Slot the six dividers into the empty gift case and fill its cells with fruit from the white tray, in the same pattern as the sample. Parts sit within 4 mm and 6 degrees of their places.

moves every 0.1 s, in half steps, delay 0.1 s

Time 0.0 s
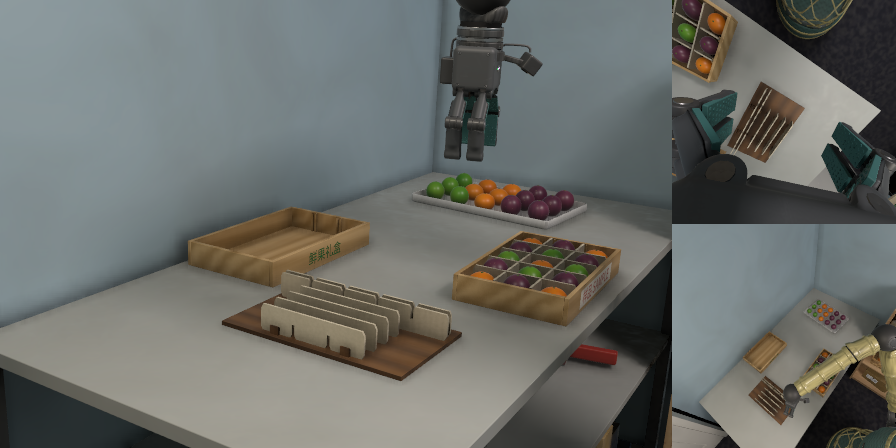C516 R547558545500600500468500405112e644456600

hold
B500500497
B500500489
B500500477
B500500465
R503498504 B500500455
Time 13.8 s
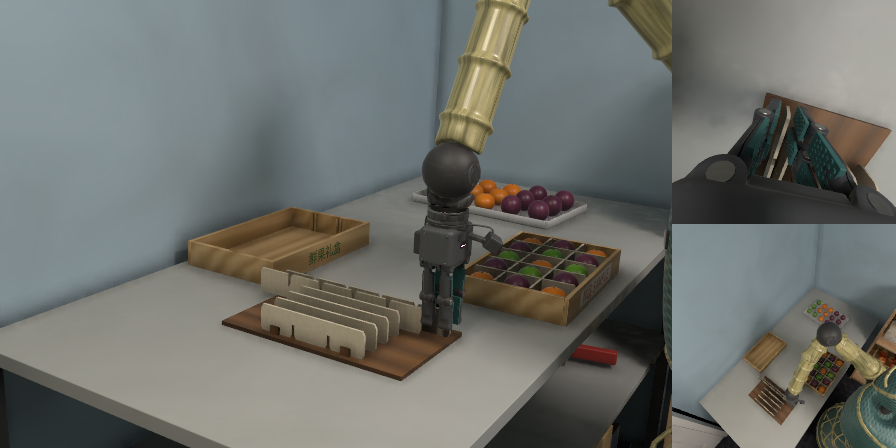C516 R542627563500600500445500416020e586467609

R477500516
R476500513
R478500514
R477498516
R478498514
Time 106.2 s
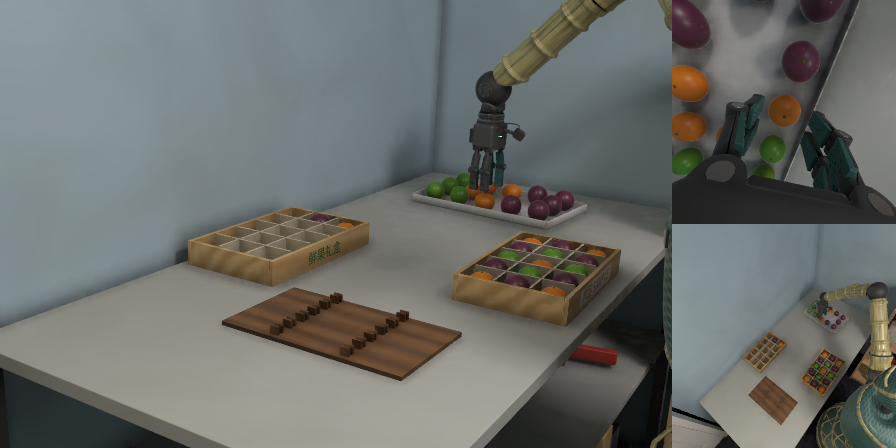C516 R595619764500600500437500422060e662484700

R501536498
R501522498
R499512497
hold
hold
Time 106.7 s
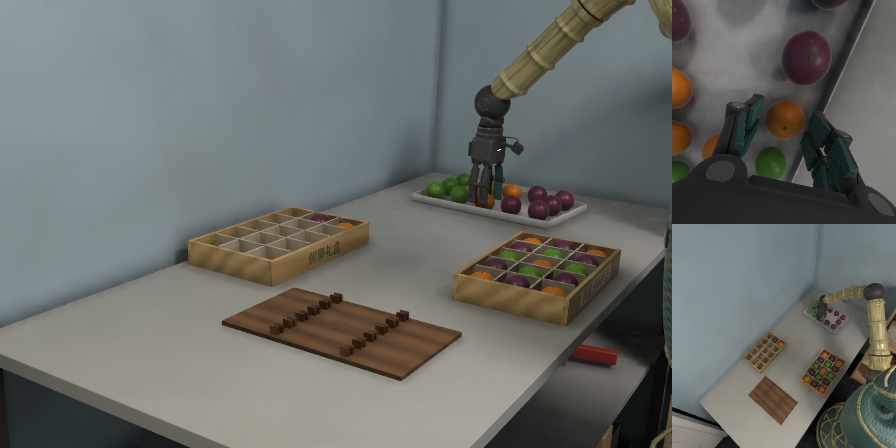C516 R594627764500600500437500422060e659488703

hold
R501498498500500500482
hold
hold
hold
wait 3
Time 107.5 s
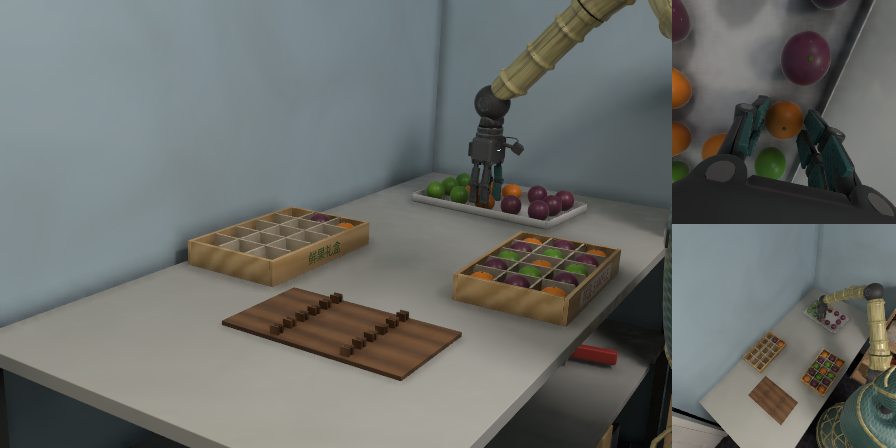C516 R594627764500600500437500422048e659488703

hold
hold
R501498498500500500494
hold
hold
hold
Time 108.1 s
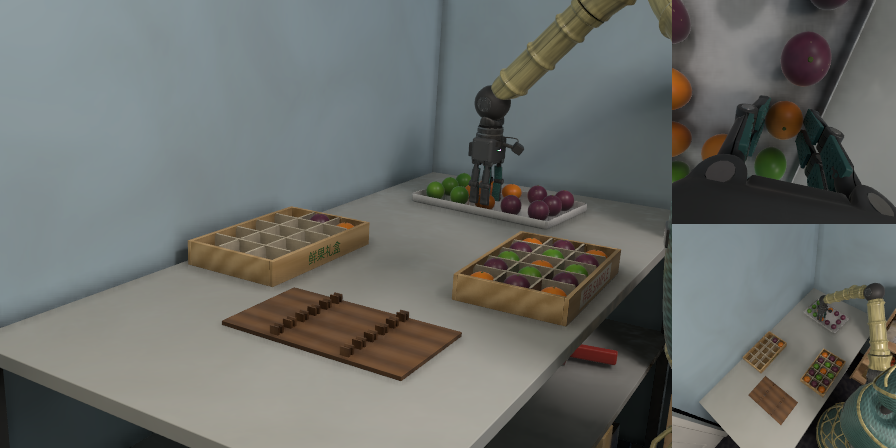C516 R595627764500600500437500422046e659488703

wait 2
Re493496497
Re469488485
Re449480476
R498498499e442480473
Re440482473
Re442484473
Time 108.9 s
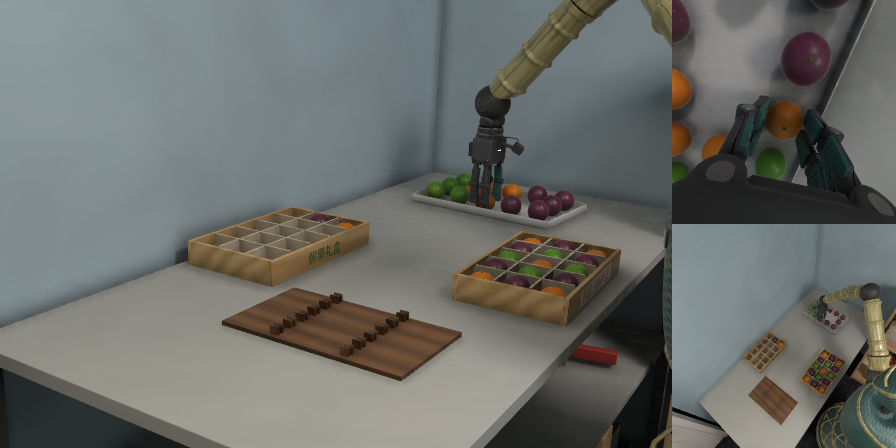C516 R594627764500600500437500422046e651485699

Re444488473
R503498499e448490475
Re466494484
hold
hold
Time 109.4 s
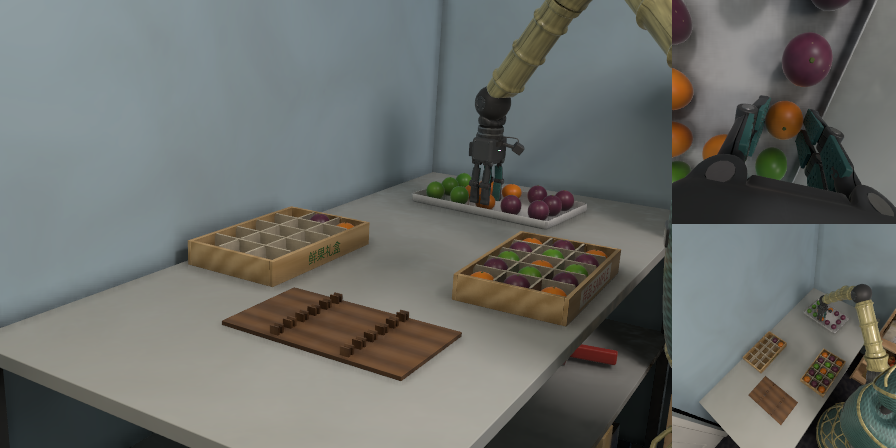C516 R594627764500600500437500422046e637482693

hold
hold
R498488499
R500474500
R501452498
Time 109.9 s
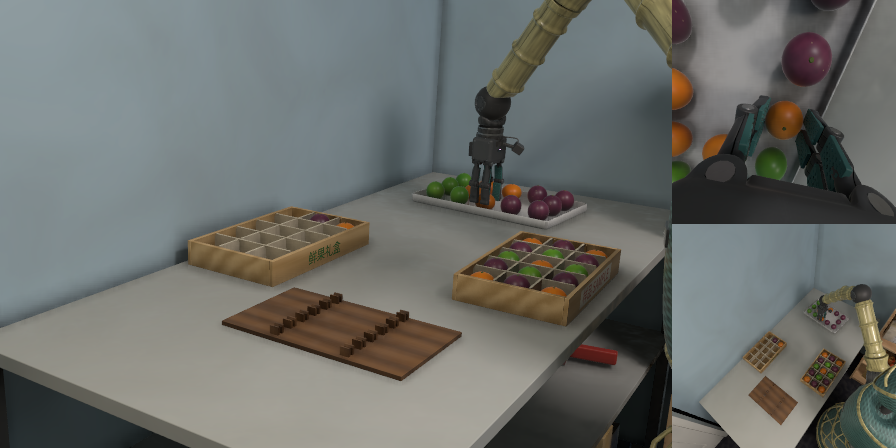C516 R594626764500600500437500422046e637482693

R495432496
R477418487500498500500
R456418477500496500500
R431440463501494498500
R414468453501494498500
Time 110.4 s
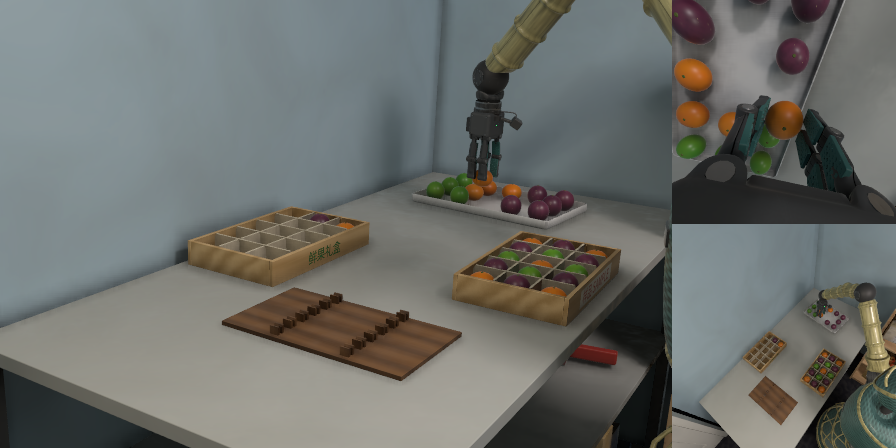C516 R590609762499600500439500421046e639473685

R402488449500494500500
R401496448499492502500
R403498447499492502500
R401498446500492500500
R401498446500492500500
